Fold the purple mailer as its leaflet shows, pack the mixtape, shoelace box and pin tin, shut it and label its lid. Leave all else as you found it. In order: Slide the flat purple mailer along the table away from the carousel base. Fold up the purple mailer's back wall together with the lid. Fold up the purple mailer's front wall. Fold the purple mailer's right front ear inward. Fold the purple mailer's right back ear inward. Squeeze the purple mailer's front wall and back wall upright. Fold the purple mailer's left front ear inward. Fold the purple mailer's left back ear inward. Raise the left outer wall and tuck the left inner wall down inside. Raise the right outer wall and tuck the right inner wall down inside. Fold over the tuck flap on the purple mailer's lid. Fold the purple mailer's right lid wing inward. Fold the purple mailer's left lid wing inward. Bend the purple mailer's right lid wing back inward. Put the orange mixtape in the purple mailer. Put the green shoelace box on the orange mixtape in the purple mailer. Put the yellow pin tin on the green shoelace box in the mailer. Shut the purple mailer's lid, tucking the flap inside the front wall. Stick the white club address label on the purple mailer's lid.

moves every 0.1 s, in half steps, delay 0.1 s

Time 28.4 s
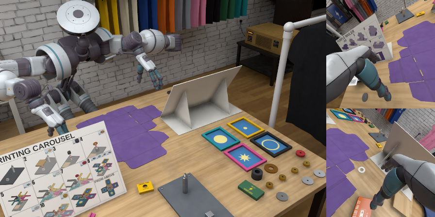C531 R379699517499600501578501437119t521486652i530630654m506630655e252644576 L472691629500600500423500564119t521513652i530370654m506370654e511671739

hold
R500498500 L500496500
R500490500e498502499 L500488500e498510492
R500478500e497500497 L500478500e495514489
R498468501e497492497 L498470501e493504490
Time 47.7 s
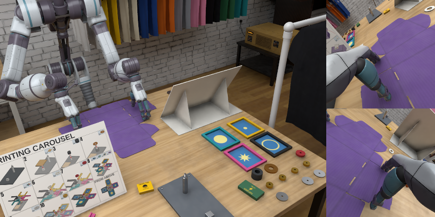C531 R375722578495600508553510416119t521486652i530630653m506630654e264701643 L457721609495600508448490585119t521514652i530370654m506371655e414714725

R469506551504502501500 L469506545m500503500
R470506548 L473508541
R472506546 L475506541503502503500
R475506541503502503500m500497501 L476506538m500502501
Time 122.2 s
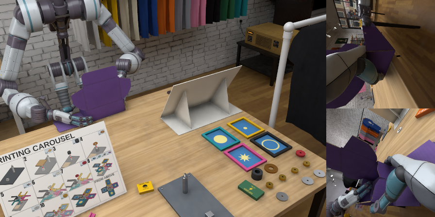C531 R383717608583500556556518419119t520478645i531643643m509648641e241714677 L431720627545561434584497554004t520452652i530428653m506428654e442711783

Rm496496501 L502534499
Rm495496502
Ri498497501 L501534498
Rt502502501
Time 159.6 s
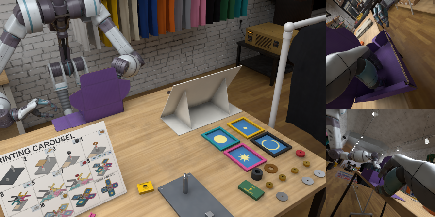C531 R337719609583551523552415505031t522532653i530583655m506584655e215700680 L413722620510598486579501561034t521469653i529416653m506413655e444705745

Li501495502
Lt501501500
R505498494 Lt501501500i502494502
R506496492
R505498490 Li502493503
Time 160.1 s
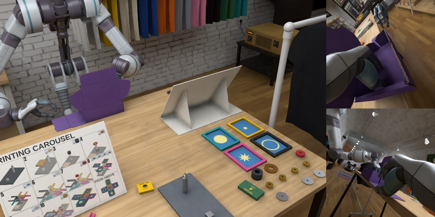C531 R337718609583552523552415505031t522532653i530583655m506584655e216700679 L413722620510598485579501561034t521470653i529416653m506413655e444706745

Lt501502501
Li502492503
hold
Li502491502
R505518496500502500500 Li502490502
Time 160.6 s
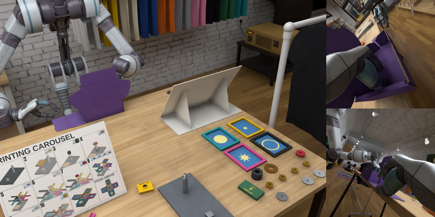C531 R338718609583552523552415505031t522532653i530583655m506584655e216700679 L413722620509598485579502561034t521470653i530416654m506413655e444706745

R507538496
R515540487500502500500e520512496 Li502490502
R523528472 Lt500503500i502489502
R529514462
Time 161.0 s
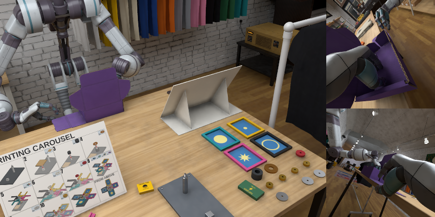C531 R340724607583551522552414504031t522532653i530583655m506584655e220703678 L413722620509598485579502561034t522469653i530416654m506413655e444705745

R528502460501500502500
R520484469 Lt500504501i502488503
R511472480
R505462490e486486489
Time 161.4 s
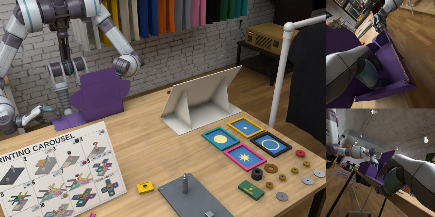C531 R344723601583552522552415504031t522532653i530583655m506584655e224703673 L413722620509598485579502561035t522470653i530416654m506413655e444705745

R505452496e481484491 Li502487503
R513446494499498502500e484482482 Li502487502
R524444489497496503500e495480468
R537442479494490508500t499501500 Li502486502
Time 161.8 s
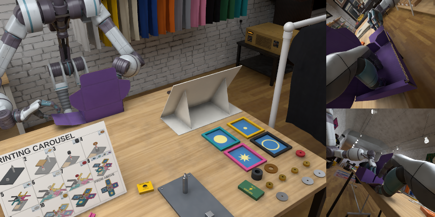C531 R346713600582553522553416506032t522532653i530583655m506584655e222699669 L413722620509598485579502561036t521471654i530415655m506413655e444706745

R548444473491484513500t499502500
R555448469490482515500 Li502486502
R560454470492482515500 Lt500502500
R562460471492484517500t500503500
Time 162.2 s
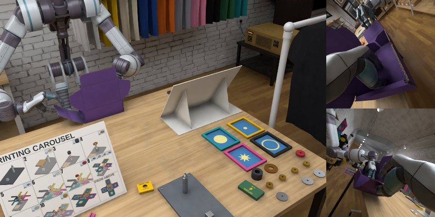C531 R356701596574562527560422518032t521532654i530583655m506584655e229692652 L413722620509598485579502561036t521471654i530415654m506413655e444706745

R563464473492486517500t500503499 Li502486502
R557472475495492512500e545472441 Li502485502
R549480475498496507500e540482459
R542484481 L500536500t500502500
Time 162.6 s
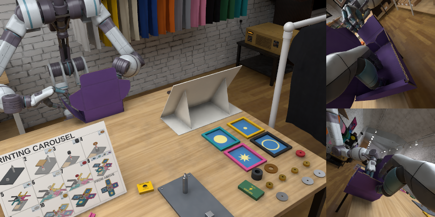C531 R367694591564570531565429526030t522534653i530583655m506584655e239687639 L414722620509598485580502561036t521470653i530414654m506413655e444705745

R541484492499500498500
R542486506501500496500
R539486520502502493500t499500500
R526490532504508486500 Lt500499500i500493502m500501500
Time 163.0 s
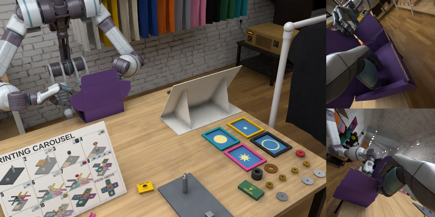C531 R376690591565569531564428527029t522534653i530583655m506584655e245689637 L413722620509598485580502561036t521471653i530414654m506413655e444705745

R510498541508514477500 Lt500495499i500500501m500502499
R502504548509516474500e470550569 Lt500494499i500502500
R502506549508512479500
R510510549505504488500t501500501
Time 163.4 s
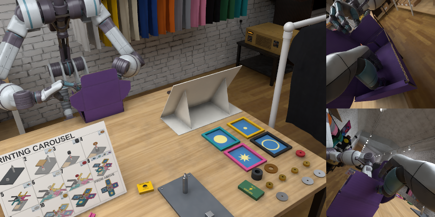C531 R378688599576559528556419519030t520533653i530583655m506584655e241696646 L413722620509599485580502560033t521469652i529416654m506415654e444706745

R522516548500492500500
R528522538497486509500 Lt501497500
R526526524494484516500t502500500 Lt501498500
R515528510490484524500
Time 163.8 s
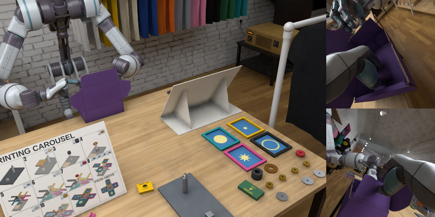C531 R382691610575559531555419521029t520534654i530583655m506584655e242698649 L413722620509598485580501561031t521467652i529417653m506415654e444706745

R508524498488486529500 Lt501499500i500499501
R499520488486488531500t502495500i500502500m500501500e498446442
R494518485484490532500t501494500 Lt501500500
R489516483482494532500 Li501498501
